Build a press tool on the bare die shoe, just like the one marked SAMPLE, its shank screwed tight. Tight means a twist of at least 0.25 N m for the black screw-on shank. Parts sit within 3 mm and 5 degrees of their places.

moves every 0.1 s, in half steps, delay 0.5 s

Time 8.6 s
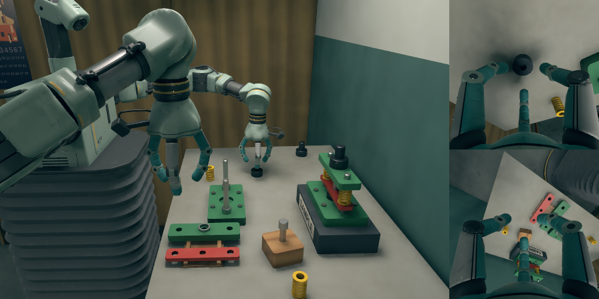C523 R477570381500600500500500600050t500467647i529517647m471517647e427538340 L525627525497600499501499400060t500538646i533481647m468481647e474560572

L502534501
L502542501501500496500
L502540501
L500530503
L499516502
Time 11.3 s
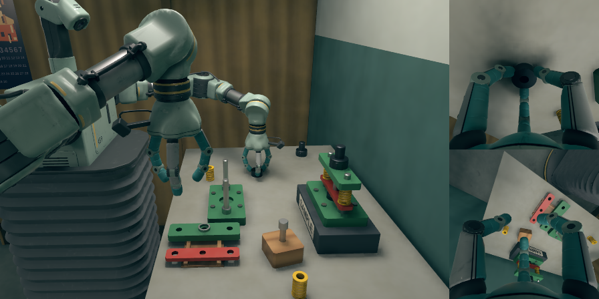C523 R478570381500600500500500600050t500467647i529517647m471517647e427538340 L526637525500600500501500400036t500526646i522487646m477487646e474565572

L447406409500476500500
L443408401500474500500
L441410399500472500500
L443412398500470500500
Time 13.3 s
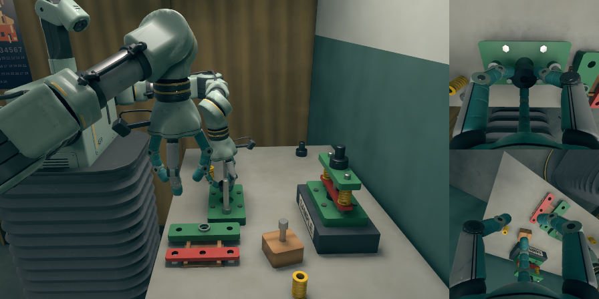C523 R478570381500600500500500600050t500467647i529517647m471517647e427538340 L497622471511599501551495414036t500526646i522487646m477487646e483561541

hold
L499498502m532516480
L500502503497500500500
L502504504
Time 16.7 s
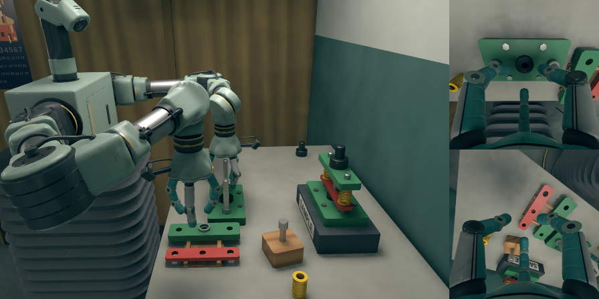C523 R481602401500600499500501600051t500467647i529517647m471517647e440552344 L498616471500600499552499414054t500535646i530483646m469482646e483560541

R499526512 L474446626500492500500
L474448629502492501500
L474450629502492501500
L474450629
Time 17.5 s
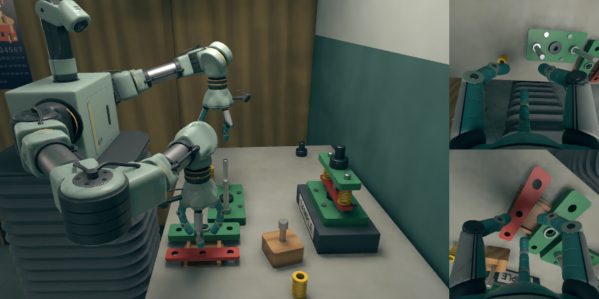C523 R482624414500600499500501600051t500467647i529517647m471517647e451564351 L492590501500600499557499418056t500536646i531482646m469482646e474541566

L476450627502492501500
R497498500 L476452623502492501500
L477456616
L480464594500494500500
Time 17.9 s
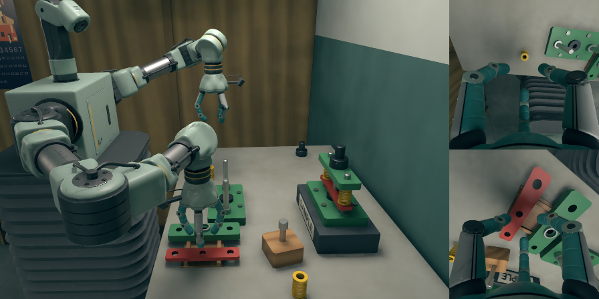C523 R482624414500600500500500600051t500467647i529517647m471517647e451564351 L489582522501600499560499420056t500536646i531482646m469482646e462537584

L484472567
L491482537
hold
hold
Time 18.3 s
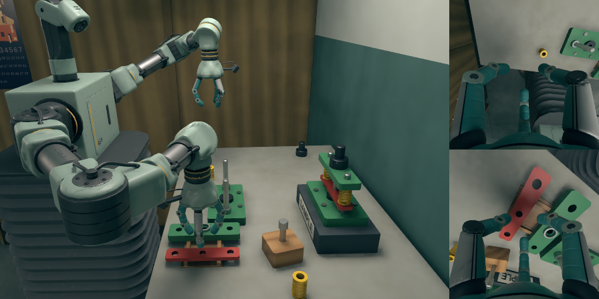C523 R482624414500600499500501600051t500467647i529517647m471517647e451564351 L485574543500600499563499423056t500536646i531482646m469482646e447533598

hold
hold
hold
hold
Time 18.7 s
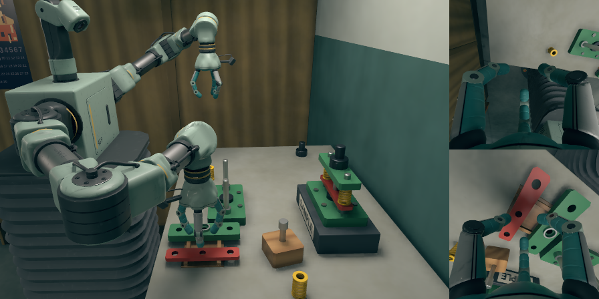C523 R482624414500600499500501600051t500467647i529517647m471517647e451564351 L483570554500600499565499424056t500536646i531482646m469482646e438532604

hold
R497498498 L497498498
hold
hold
R498498499
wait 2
Rt500487500i502501500m498501500
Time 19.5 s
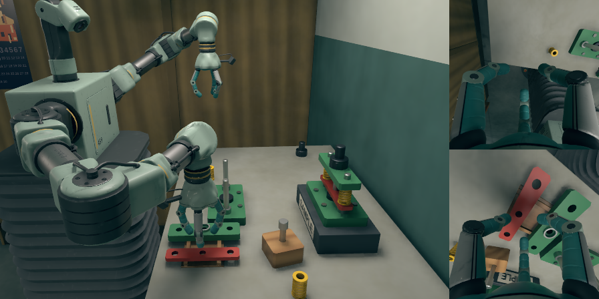C523 R482624414500600499500501600051t500467647i529517647m471517647e451564351 L483570554500600499565499424056t500536646i531482646m469482646e437532605

hold
Rt500489500m498501500
hold
hold
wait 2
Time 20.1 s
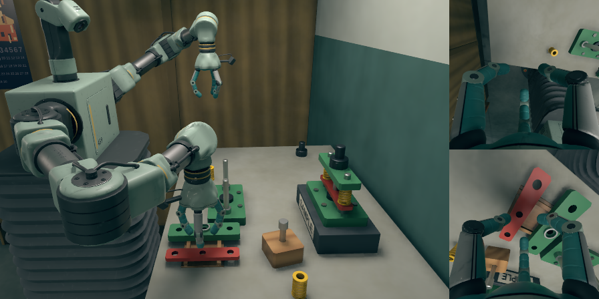C523 R482624413500600499500501600053t500464647i529517647m471517647e451564351 L483570554500600499565499424056t500536646i531482646m469482646e438532604

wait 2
R497506500
R499514502
R499530502
R502542501
R502548501503500500500
R500546500
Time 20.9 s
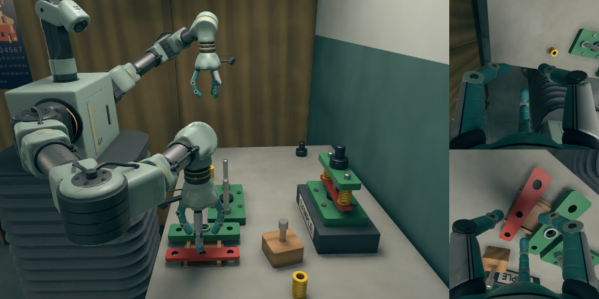C523 R482624413500600499500501600062t500453647i531518647m469518647e451564351 L483570554500600499565499424056t500536646i531482646m469482646e438532604

R498534499
R498522499
hold
R497504500
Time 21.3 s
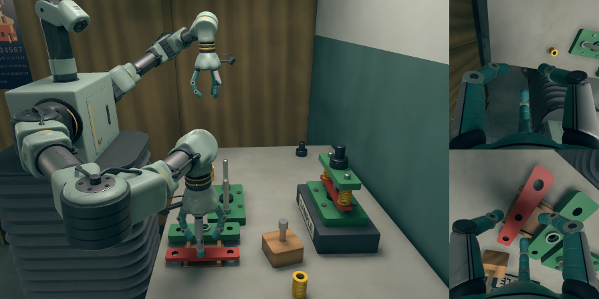C523 R483630414500600499499501600063t500453647i531518647m469518647e451566351 L483570554500600499565499424056t500536646i531482646m469482646e438532604

hold
Ri501500500m498501500
Ri502500500
Ri503501500m497502500
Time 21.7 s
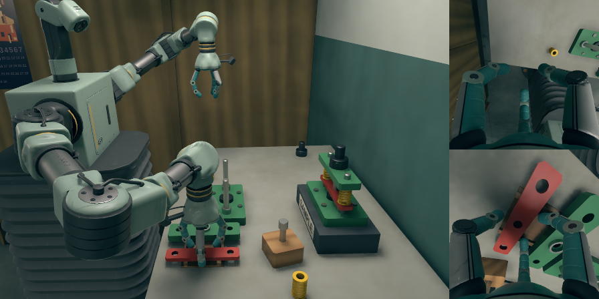C523 R483636414500600501500499600062t500453647i531518647m469518647e450570351 L483570554500600499565499424056t500536646i531482646m469482646e438532604

Rt500518500i493495502m507496502
Rt500512503
Rt500519499i494496502
Rt500520498i496498501
Rt500521496m503498501
Rt500521495i497496500
Rt500523493
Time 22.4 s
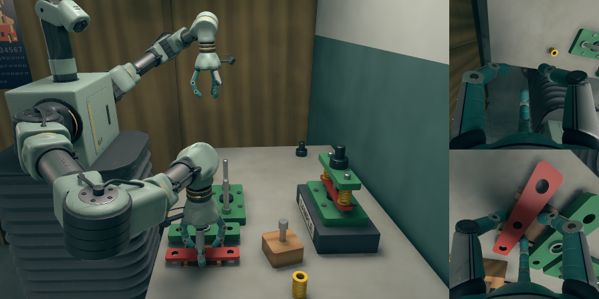C523 R483636414500600501500499600053t500462647i528516648m472516647e450571351 L483570554500600499565499424056t500536646i531482646m469482646e438532604

Rt500521493i497492499m502493499
Rm502491499
Rt500518494i498489499
hold
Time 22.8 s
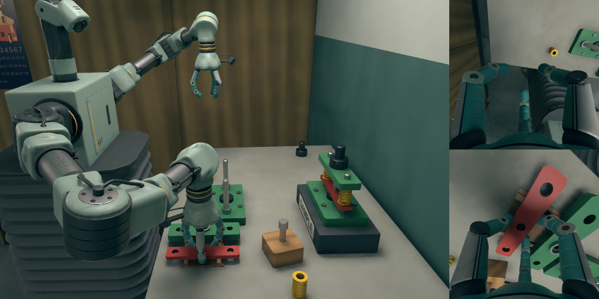C523 R483636413500600501500499600044t500472649i525519650m475519650e450571351 L483570554500600499565499424056t500536646i531482646m469482646e438532604

hold
R499484502
R499466504498496499500
R502440514498490499500
R504418525500480500500
R507406539500470500500
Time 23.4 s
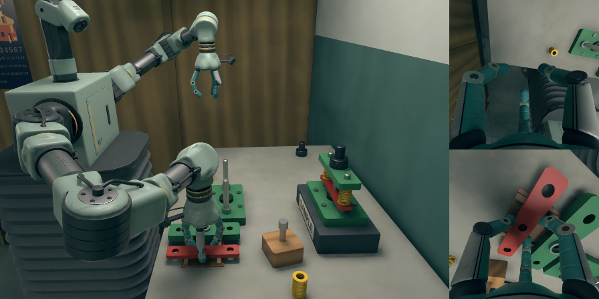C523 R483636414500600501500499600044t500474649i525520650m476521650e450571351 L483570554500600499565499424056t500536646i531482646m469482646e438532604

R510406551500460500500
R512410560500454500500
R513414561500450500500
R512414563500450500500
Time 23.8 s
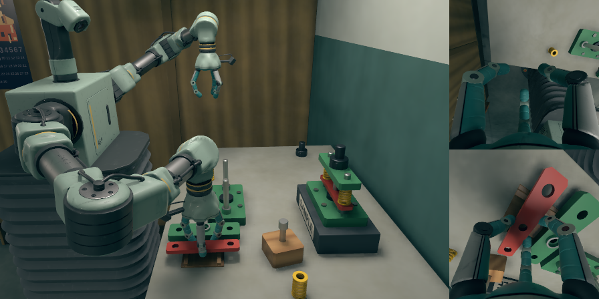C523 R483631415500600500496500600044t500474649i525521651m475521650e451569351 L483570554500600499565499424056t500536646i531482646m469482646e438532604

R512416563500450500500
R512426563500450500500
R512440563500450500500
R512458563500450500500
